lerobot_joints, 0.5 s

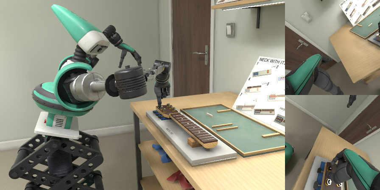R joints 127 60 -102 120 112 -54 -20, 471 -94 70, 1 -1 -100, 27 96 -1, 12, tips 15 28 125, 16 66 125, 7 44 74, -10 40 66, -21 39 60. L joints 109 75 -44 136 92 -104 58, 403 230 224, 0 0 -100, -100 0 0, 96, tips 15 12 123, 21 -106 124, 4 -106 125, -13 -107 122, -28 -104 102. Torso joints 115. Base. Camera 88 -1277 432, 24 94 -25, 97 -26 -5
{"right_j1.pos": 127.4, "right_j2.pos": 60.5, "right_j3.pos": -102.4, "right_j4.pos": 120.0, "right_j5.pos": 111.6, "right_j6.pos": -54.2, "right_j7.pos": -19.5, "right_grip.pos": 13, "right_thumb_x.pos": 14.9, "right_thumb_y.pos": 27.6, "right_thumb_z.pos": 124.6, "right_index_x.pos": 15.7, "right_index_y.pos": 66.0, "right_index_z.pos": 124.8, "right_middle_x.pos": 6.7, "right_middle_y.pos": 43.9, "right_middle_z.pos": 73.7, "right_ring_x.pos": -9.8, "right_ring_y.pos": 40.3, "right_ring_z.pos": 65.9, "right_little_x.pos": -21.5, "right_little_y.pos": 39.1, "right_little_z.pos": 59.8, "left_j1.pos": 109.2, "left_j2.pos": 75.0, "left_j3.pos": -43.9, "left_j4.pos": 136.2, "left_j5.pos": 92.0, "left_j6.pos": -104.3, "left_j7.pos": 57.8, "left_grip.pos": 100, "left_thumb_x.pos": 15.1, "left_thumb_y.pos": 12.0, "left_thumb_z.pos": 123.1, "left_index_x.pos": 21.1, "left_index_y.pos": -105.7, "left_index_z.pos": 124.2, "left_middle_x.pos": 4.0, "left_middle_y.pos": -106.2, "left_middle_z.pos": 125.3, "left_ring_x.pos": -12.5, "left_ring_y.pos": -106.9, "left_ring_z.pos": 121.5, "left_little_x.pos": -28.1, "left_little_y.pos": -104.4, "left_little_z.pos": 102.2, "t1.pos": 115.2, "forward.pos": 0.0, "left.pos": 0.0, "turn_left.pos": 0.0}

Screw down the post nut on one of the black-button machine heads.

{"right_j1.pos": 115.2, "right_j2.pos": 41.1, "right_j3.pos": -91.3, "right_j4.pos": 93.4, "right_j5.pos": 132.4, "right_j6.pos": -90.9, "right_j7.pos": -86.1, "right_grip.pos": 12, "right_thumb_x.pos": 14.8, "right_thumb_y.pos": 29.7, "right_thumb_z.pos": 124.7, "right_index_x.pos": 15.6, "right_index_y.pos": 65.8, "right_index_z.pos": 124.8, "right_middle_x.pos": 6.6, "right_middle_y.pos": 43.9, "right_middle_z.pos": 73.8, "right_ring_x.pos": -9.8, "right_ring_y.pos": 40.4, "right_ring_z.pos": 65.7, "right_little_x.pos": -21.1, "right_little_y.pos": 39.2, "right_little_z.pos": 59.2, "left_j1.pos": 109.3, "left_j2.pos": 74.9, "left_j3.pos": -43.7, "left_j4.pos": 136.1, "left_j5.pos": 92.1, "left_j6.pos": -104.4, "left_j7.pos": 57.8, "left_grip.pos": 100, "left_thumb_x.pos": 15.1, "left_thumb_y.pos": 12.0, "left_thumb_z.pos": 123.1, "left_index_x.pos": 21.1, "left_index_y.pos": -105.7, "left_index_z.pos": 124.2, "left_middle_x.pos": 4.0, "left_middle_y.pos": -106.2, "left_middle_z.pos": 125.3, "left_ring_x.pos": -12.5, "left_ring_y.pos": -106.9, "left_ring_z.pos": 121.5, "left_little_x.pos": -28.1, "left_little_y.pos": -104.4, "left_little_z.pos": 102.2, "t1.pos": 114.4, "forward.pos": 0.1, "left.pos": 0.0, "turn_left.pos": 0.0}
